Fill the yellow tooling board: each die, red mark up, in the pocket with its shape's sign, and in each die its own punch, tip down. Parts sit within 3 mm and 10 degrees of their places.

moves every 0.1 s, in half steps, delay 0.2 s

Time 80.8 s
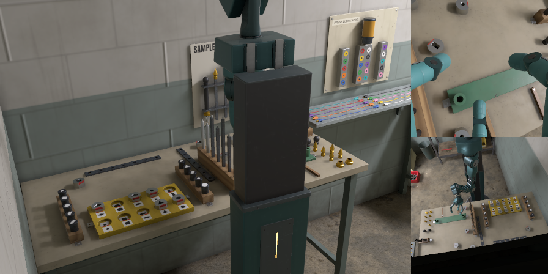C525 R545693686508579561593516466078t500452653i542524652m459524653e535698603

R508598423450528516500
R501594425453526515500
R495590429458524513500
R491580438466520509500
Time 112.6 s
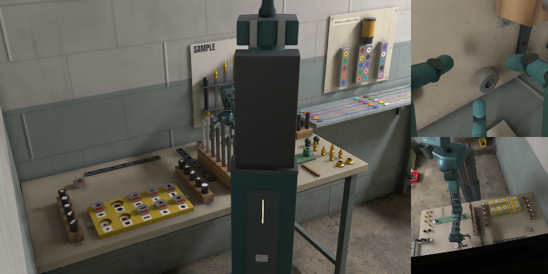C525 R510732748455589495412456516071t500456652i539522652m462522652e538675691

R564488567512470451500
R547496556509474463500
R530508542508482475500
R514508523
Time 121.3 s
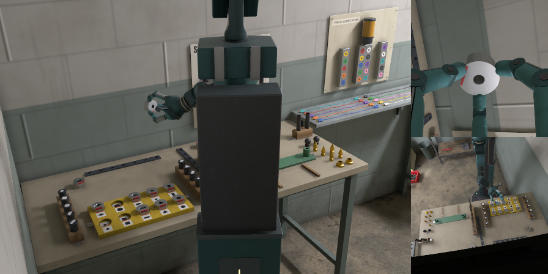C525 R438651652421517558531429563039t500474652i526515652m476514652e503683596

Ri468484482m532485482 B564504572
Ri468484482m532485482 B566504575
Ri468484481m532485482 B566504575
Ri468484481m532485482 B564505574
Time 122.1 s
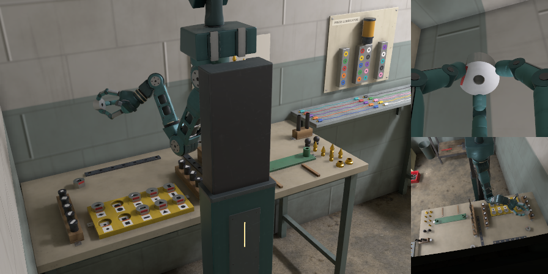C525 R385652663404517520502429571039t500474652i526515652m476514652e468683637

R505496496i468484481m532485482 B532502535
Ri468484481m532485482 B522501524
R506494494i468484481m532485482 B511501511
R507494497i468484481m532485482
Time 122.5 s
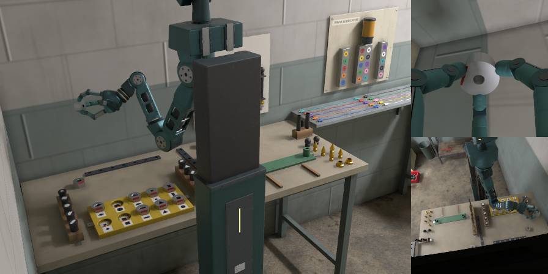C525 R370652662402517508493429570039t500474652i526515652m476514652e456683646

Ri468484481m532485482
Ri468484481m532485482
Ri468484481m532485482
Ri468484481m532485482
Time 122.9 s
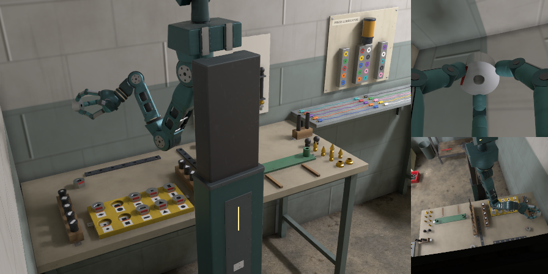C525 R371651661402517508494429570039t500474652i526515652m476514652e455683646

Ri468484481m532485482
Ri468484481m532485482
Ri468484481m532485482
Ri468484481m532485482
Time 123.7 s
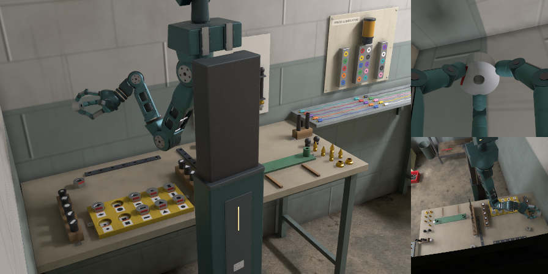C525 R370653661402519508493430571039t500474652i526515652m476514652e456684646

R499586436471512468500i468484481m532486482
R503596426469512461500i468484481m532486482
R507598424469512457500i468484481m532486482
R511596425472512456500i468484481m532486482
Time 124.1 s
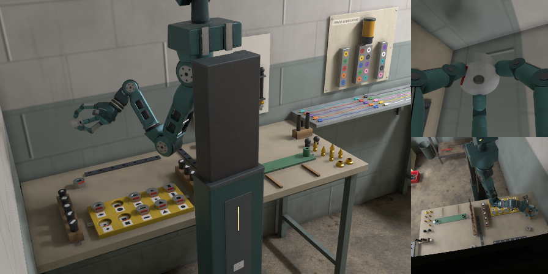C525 R370672648410543510484449584039t500474652i526515652m476514652e458687637

R515594423475512456500i468484481m532486482
R523588418479510454500i468484481m532486482
R528584415482508453500i468484481m532486482
R533582414484508453500i468484481m532486482
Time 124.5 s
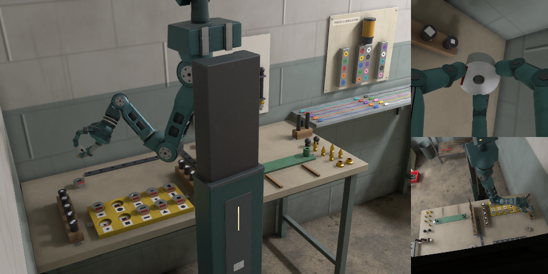C525 R374694631432573506479472594039t500474652i526515652m476514652e459688630

R537578411487508452500i468484481m532486482
R543572410490506452500i468484481m533486482
R547568411493504451500i468484481m533486482
R551566413494502452500i468484481m533486482
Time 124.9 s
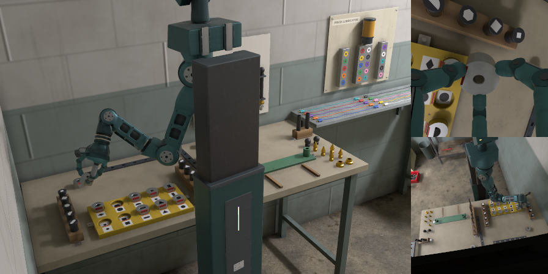C525 R383712611463593502478490597039t500474652i526515652m476514652e458688624

R551564416496502456500i467484481m532486482
R541558434498502467500i467484481m532486482
R530552457500500478500i467484481m533486482
R518534478498500489500i467484481m533486482
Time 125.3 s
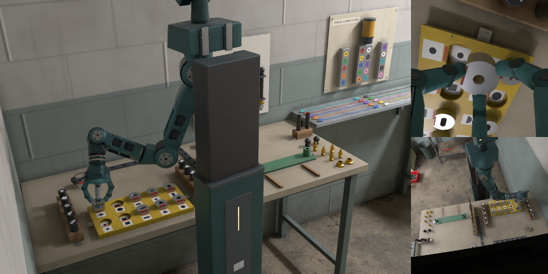C525 R394727593495600500478499598039t500474652i526515652m476514652e456687618

R507512493i467484481m533486482
Ri467484481m533486482
Ri467484481m533486482
Ri467484481m533486482
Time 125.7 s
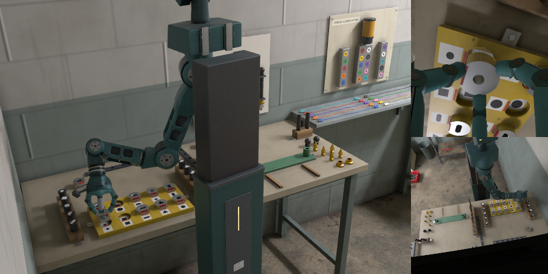C525 R396732591500600500478500598039t500474652i526515652m476514652e457687617

Ri467484481m533486482
R500500500i467484481m533486482
R500510500502496501500i467484481m533486482
R502518501502494501500i467484481m533486482
R502518501i467484481m533486482
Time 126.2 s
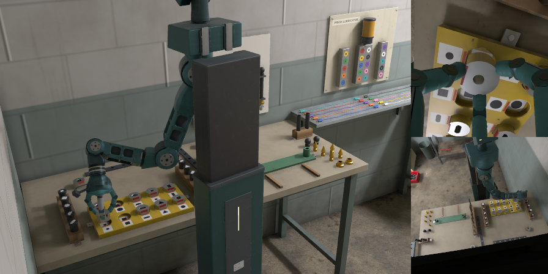C525 R396733591499600500477500597039t500474652i526515652m476514652e457688617

R500514500i467484481m533486482
R500514500i467484481m533486482
R501514498i467484481m533486482
R500510500i468485481m533486482
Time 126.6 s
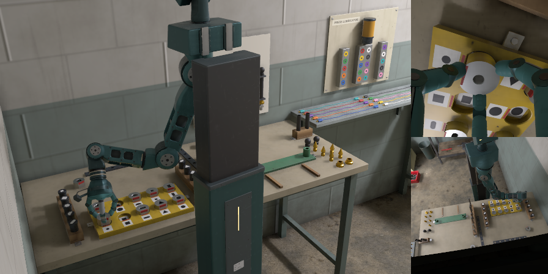C525 R396737591499600500476500597039t500474652i526515651m475514652e457688617

Ri468485482m533486483
Ri468485482m533486483
Ri467485481m533486482
R500498500t500517493i476489489m524490489
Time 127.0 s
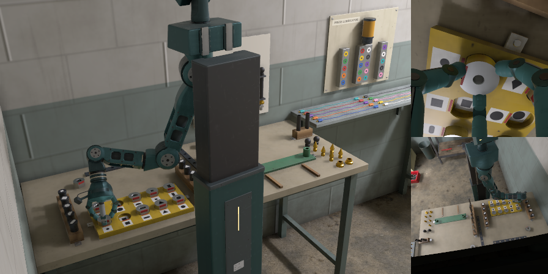C525 R396739591499600500476500597039t500474652i526515652m475514652e457688617

R500502500t500505498i492496498m507497498
R500504500t500499500i501500500m499500500
R500502500t500499500
R500502500t500499500i501501500m499501500
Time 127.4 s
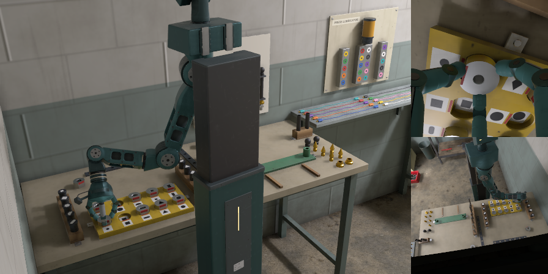C525 R396739591499600500476500597044t500471652i528516652m473515653e457688617

Rt500498500i501501500m499501500
R500498500t500493500i505503500m494503500
R500480500t500486500i511506500m489507499
R499464504502498501500t500483500i514508500m486508499
R496458524504496508500t500488500i509505500m490506500
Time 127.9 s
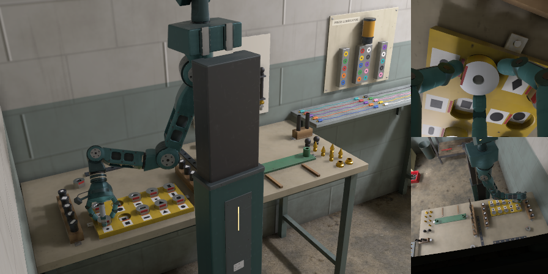C525 R396737591499600500476499597062t500461652i535520652m466520652e457688617

R491462548507492517500
R487474581515488527500
R488486608522484535500
R490496622525480537500
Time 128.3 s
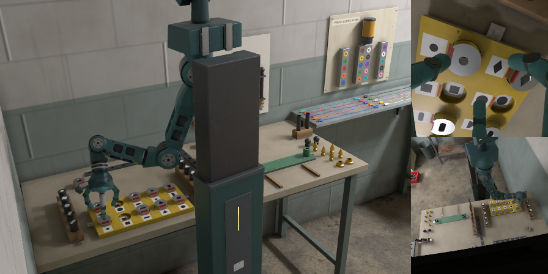C525 R394730601486599506471490595078t500453652i541524652m459524653e460689620

R494502625528478534500
R500504626532476527500
R505504625536472522500
R510506626535470517500
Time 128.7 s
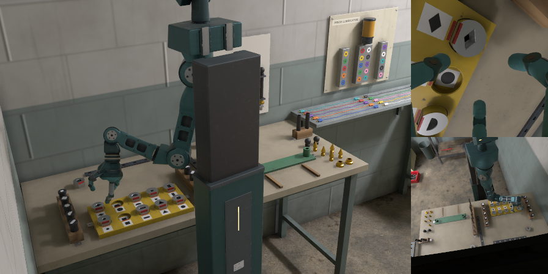C525 R392729629460589520462464585078t500452652i541524652m459524653e470692624

R514506627535468510500
R522506625537466504500
R528506624536464498500
R533504623533462491500
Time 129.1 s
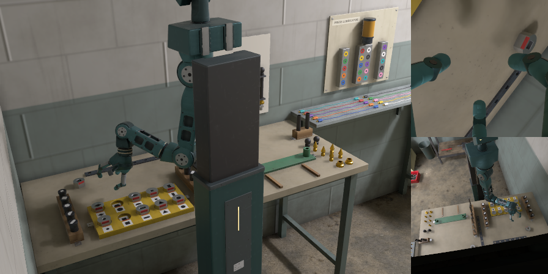C525 R396730660445578530445439557078t500452652i541524652m459524653e475692626

R539502622529460486500
R547502621525460478500
R554504618521460473500
R559506614516460470500
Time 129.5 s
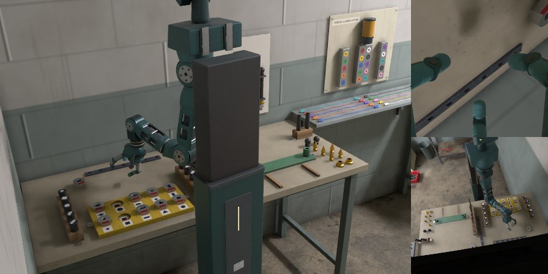C525 R405730686445578529425438525078t500452652i541524652m459524653e473691632

R564504611512462465500
R572502606509462462500
R577500603506460463500
R581496600505460462500
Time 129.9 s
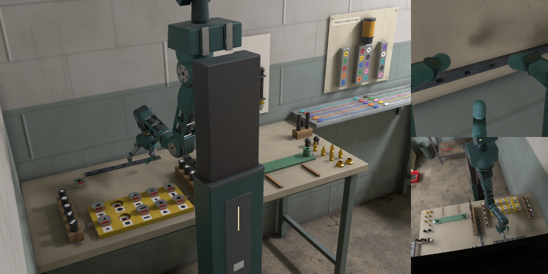C525 R418731706456587521410455499078t500452652i541524652m459524653e468688645

R583494597503460461500
R587492592502462462500
R592490588501464464500
R595488584499466463500
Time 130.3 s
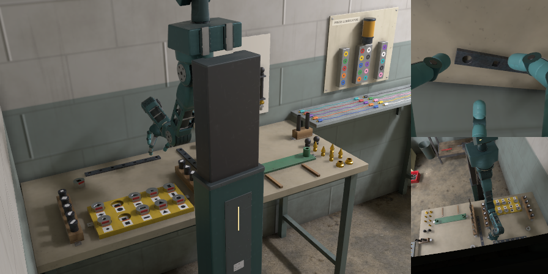C525 R439730729479597512407484468078t500452652i541524652m459524653e466682658

R599490579500468466500
R602494571502474470500
R606498564504480473500
R606502557506486477500
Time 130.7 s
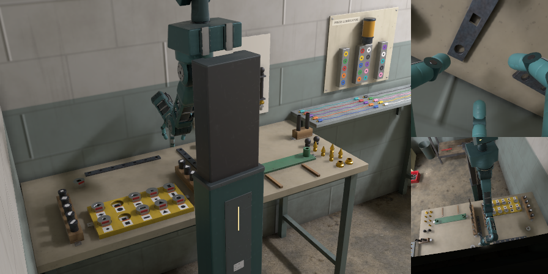C525 R462729746501600509415505448078t500452652i541524652m459524653e469677669

R599508550505490482500
R578512542506492487500
R553514532507496493500
R525508517505498496500
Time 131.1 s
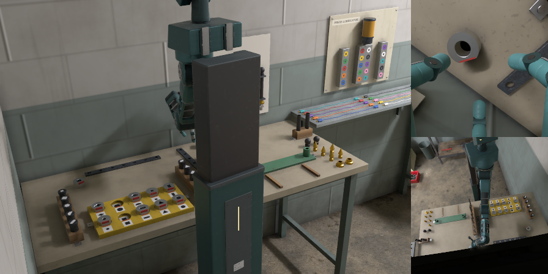C525 R480730755511599512419516443078t500452652i541524652m459524653e475674674

R507502505
hold
hold
R503506502490500510500t500503500i497498500m503498500
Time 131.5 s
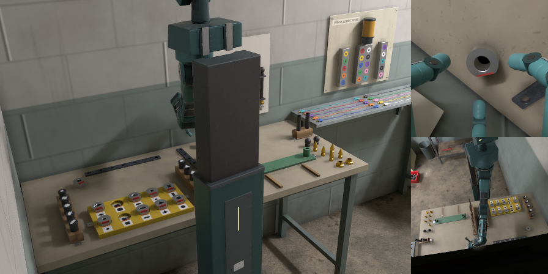C525 R484731757513598514420519443078t500452652i541524652m459524653e476674675

R508514503480500518500t500505500i496498500m504497500
R509516504480500518500i496498500
R505516503485500514500t500505500i496498500m505497500
R502522501493500507500t500504500i496498500m505497500
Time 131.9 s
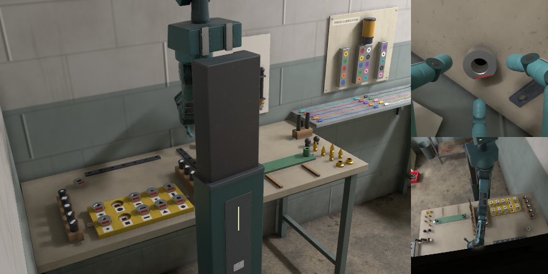C525 R485734757502600502419503441070t500457652i538522652m462522653e478670680

R500530500t500504500i496498500
R500528497t500504500i496498500m505497500
R500520500t500504500i496498500m505497500
R500512500t500504500i496498500m505497500
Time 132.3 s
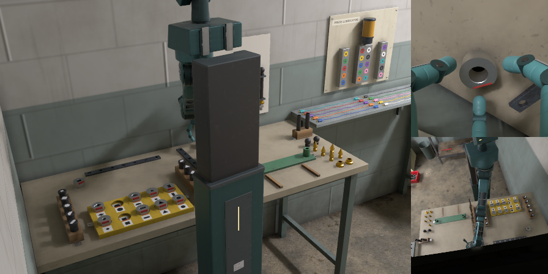C525 R485740757500600500419500441061t500461652i534520652m467519653e479667683

Rt500504500i496498500m505497500
Rt500504500i496498500m505497500
Rt500504500i496498500m505497500
Rt500499500i496498500m505497500
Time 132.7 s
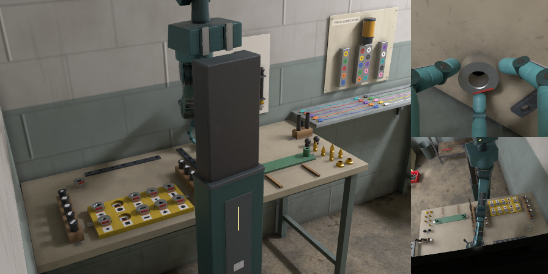C525 R485741757500600500419500441049t500466652i529517652m473516653e479666684

Rt500499500i496498500m505497500
Rt500501500i499500500m501499499
Rt500511497i488493495m512493494
Rt500521493i477487489m524486487
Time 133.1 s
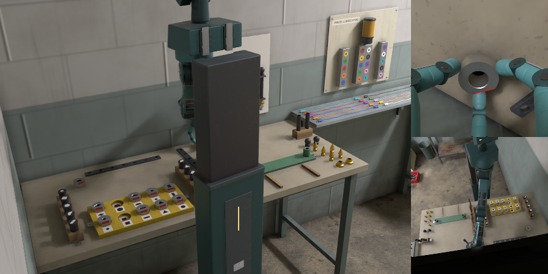C525 R485741757500600500419500441045t500466652i527515653m476514653e479666684

Rt500527488i469482481m531482480
Rt500526489i470483483
Rm530483481
hold
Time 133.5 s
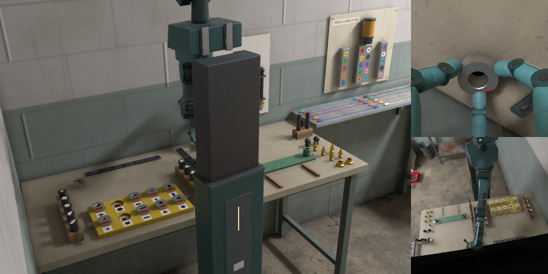C525 R485741757500600500419500441040t500468652i524514651m478513652e479666684

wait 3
R500494500
R497484498
R489472488498498499500
R473466469494490498500
R446466445491478496500
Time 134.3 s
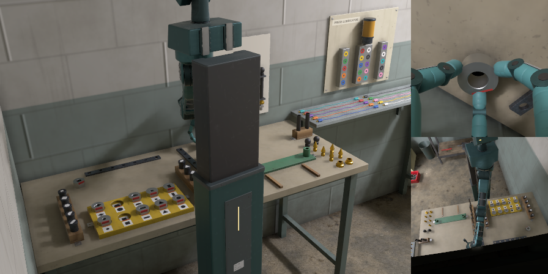C525 R484738756500600500419500441040t500468652i524514651m478513652e479668682

R421474428492468494500
R408486419492460494500
R405492412491454496500
R406498410492454497500
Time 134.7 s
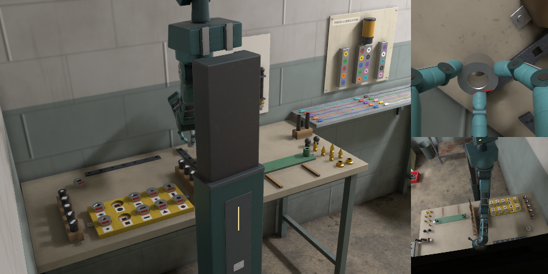C525 R469733742505600494435499424040t500468652i524514651m478513652e473678669

R412502407494454498500
R415500402496452499500
R419500400497452500500
R421500396497454500500
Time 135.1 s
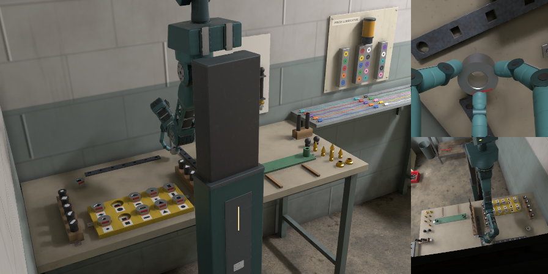C525 R447733718510599493470496405040t500468652i524514651m478513652e470686652

R426498392497454500500
R429496389496452502500
R431494389497450505500
R434492388497450505500t500526488i471484483m529483482
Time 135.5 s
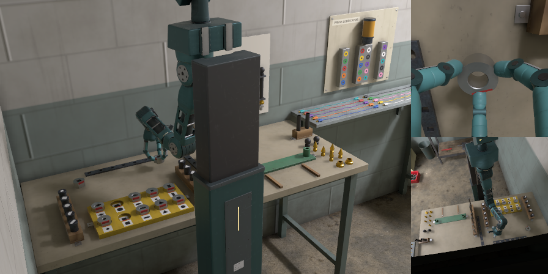C525 R431733694512599496506495400040t500468652i524514651m478513652e471690637

R438492386497450505500
R441492386497448505500
R443490382497448508500
R446488382497448508500
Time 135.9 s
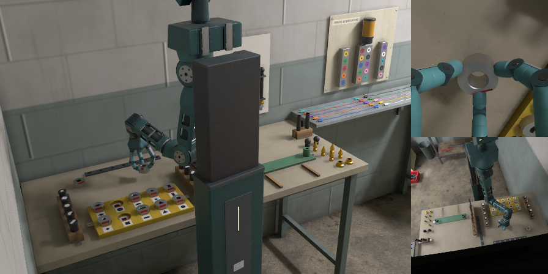C525 R418731669510599499544494410040t500468652i524514651m478513652e476692628

R450488380497446508500
R453490379496446509500
R457494380496448509500
R463502382497450508500
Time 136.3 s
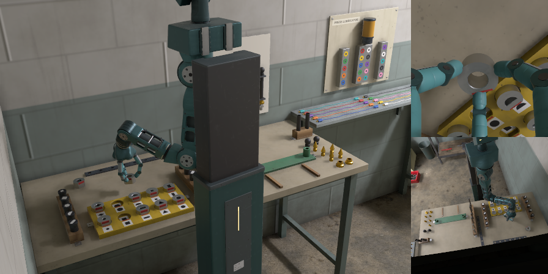C525 R409729646506600501572496431040t500468652i524514651m478513652e479693623

R470512396497456508500
R481524423497466505500
R490526452497480505500
R495514479498492503500
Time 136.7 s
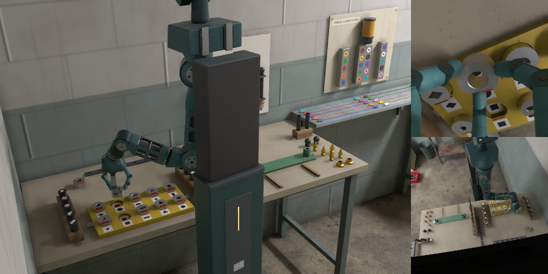C525 R402733623501600501592499460040t500468652i524514651m478513652e481693621

R498502496
hold
hold
R500502500499498502500
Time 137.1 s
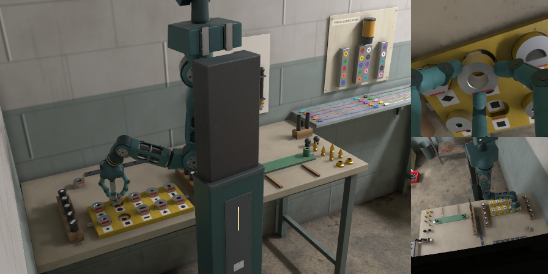C525 R402734622500600500592500462040t500468652i524514651m478513652e482693621

R503506500499496502500
R503510500500496500500i471485484
R500512500i471485484
R500514500i471485484
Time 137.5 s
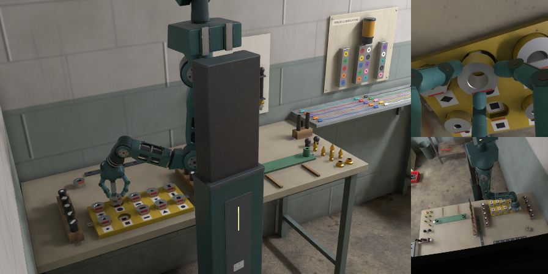C525 R402736622500600500593500464040t500468652i524514651m478513652e483693621

R500514500i471485484m529484483
Ri470484483
R498510499500500500500i470484483
Ri470485483
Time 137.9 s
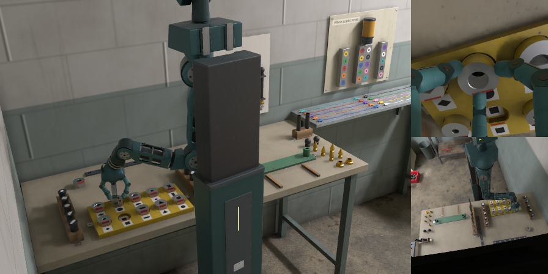C525 R403737622499600500593501464040t500469652i525514651m478513652e483693621

Ri470485483
R498498499t500520492i477488489m523487488
R498500499t500507498i492496497m508495497
R497502500t500499500i501500500m499500500
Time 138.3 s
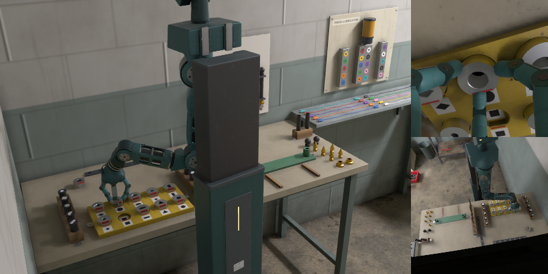C525 R403739622499600500593501464040t500468652i525514652m478513652e484693621

R497502500t500499500
Rt500498500i501501500m499501500
R500502500t500498500i501501500m499501500
R500498500t500494500i505503500m494503500
R500482500t500489500i511506500m484509499
R498466503t500486500i514508500m483510500
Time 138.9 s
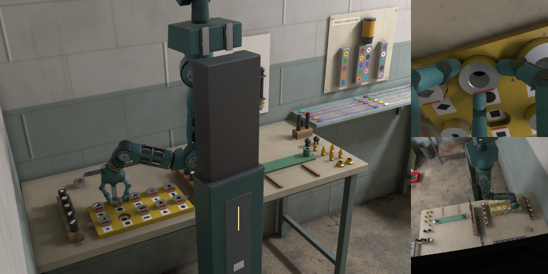C525 R402739622499600500593501464047t500465652i528516652m475514652e484693621

R479460512500504500500t500491500i510506500m488507500
R456464528500506500500t500497500i505503500
R428478550501510498500
R408490570501514498500
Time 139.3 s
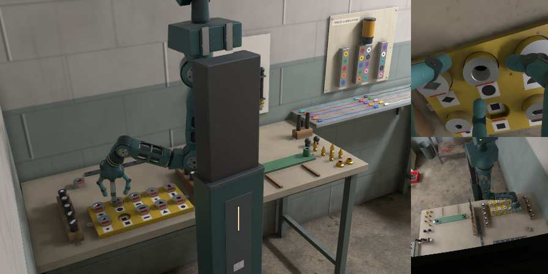C525 R399732624499600500593501462078t500452652i541524652m459523652e477693621

R398498580501514498500
R400502584503512500500
R402500588503512500500
R405498590500512500500
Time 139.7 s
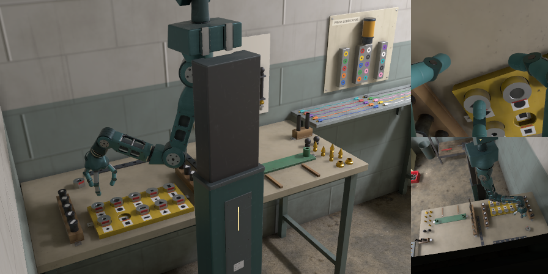C525 R376730641501600501588500453078t500453652i541524652m459524652e455687625

R411496589499510502500
R419498585500510503500
R438506569500508503500
R458514549500504503500
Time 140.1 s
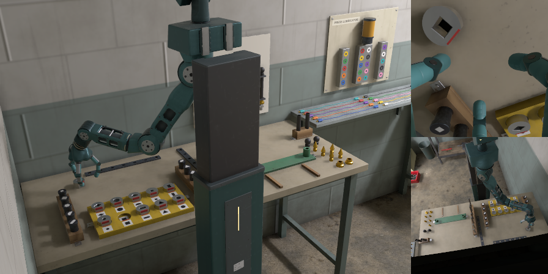C525 R359730658501600500585499447078t500453652i541524652m459524652e435674635

R480512525500502503500
hold
hold
hold
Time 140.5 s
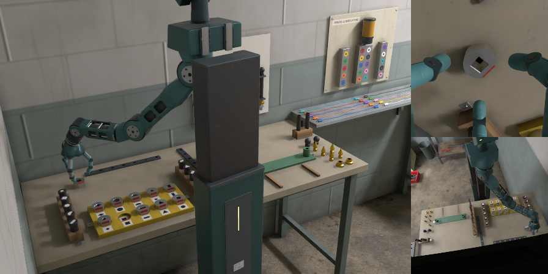C525 R351732667501600500583499444078t500453652i541524652m459524652e428667639

R500510500t500502500i498499500m502499500
R502522501t500505500i496498500m504498500
R502530501
R500532500t500504500i496498500m504498500
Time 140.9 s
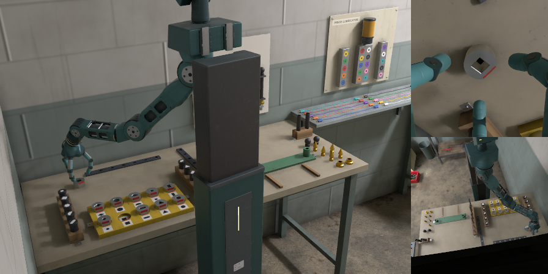C525 R351733667500600500583500444077t500454652i541523652m459523652e428668639

R500528500t500504500i496498500m504498500
R500522500t500504500i496498500m504498500
Rt500504500i496498500m504498500
Rt500504500i496498500m504498500
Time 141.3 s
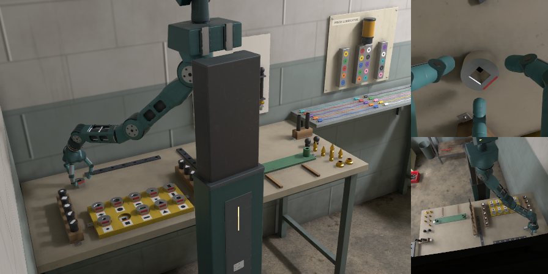C525 R351740667500600500583500444066t500459652i536521652m464521652e427666640

R501500498t500504500i496498500m504498500
Rt500504500i496498500m504498500
Rt500504500i496498500m504498500
Rt500504500i496498500m504498500
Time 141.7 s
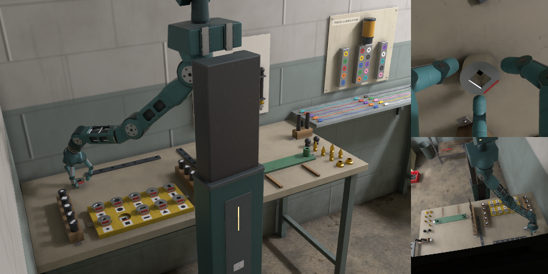C525 R352741667500600500583500444056t500464652i532518652m468518652e427666639

Rt500504500i496498500m504498500
Rt500501500i496498500m504498500
Rt500498500i501500500m504498500
Rt500506498i492495497m508496497
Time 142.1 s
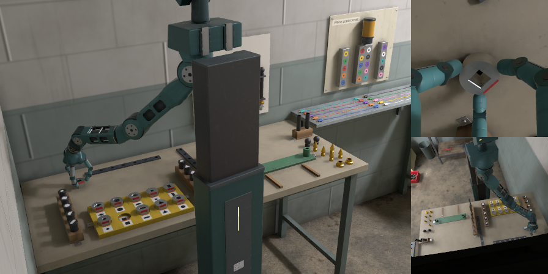C525 R352741667500600500583500444047t500467652i528516652m474515653e427666639

Rt500517494i480488491m519489491
Rt500526490i469482483m530483483
Rt500525489i469482482m530482482
Rt500525489
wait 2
R499498502
R499494502
R501486498
